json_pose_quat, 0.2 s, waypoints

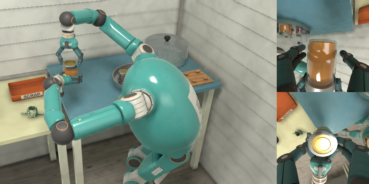R 448 -50 277, 1 -1 -100, -100 -1 -1, 71, tips 0 -46 146, 12 42 146, -12 42 146. L 451 -45 198, -9 -93 -35, 100 -10 0, 91, tips 0 55 145, 12 -54 147, -12 -54 146. Base. Camera -3 1341 1058, 6 -83 -55, -99 -10 5
{"right": {"position": [0.448, -0.050, 0.277], "rotation": [0.001, -0.712, 0.702, -0.004], "gripper": 0.071, "thumb": [0.000, -0.046, 0.146], "index": [0.012, 0.042, 0.146], "middle": [-0.012, 0.042, 0.146]}, "left": {"position": [0.451, -0.045, 0.198], "rotation": [0.383, 0.607, 0.552, -0.424], "gripper": 0.091, "thumb": [0.000, 0.055, 0.145], "index": [0.012, -0.054, 0.147], "middle": [-0.012, -0.054, 0.146]}, "base": [0.000, 0.000, 0.000]}

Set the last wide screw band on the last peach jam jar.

{"right": {"position": [0.448, -0.050, 0.278], "rotation": [0.001, -0.711, 0.703, -0.005], "gripper": 0.056, "thumb": [0.000, -0.031, 0.145], "index": [0.012, 0.031, 0.145], "middle": [-0.012, 0.031, 0.145]}, "left": {"gripper": 0.084, "thumb": [0.000, 0.049, 0.145], "index": [0.012, -0.050, 0.147], "middle": [-0.012, -0.049, 0.146]}}
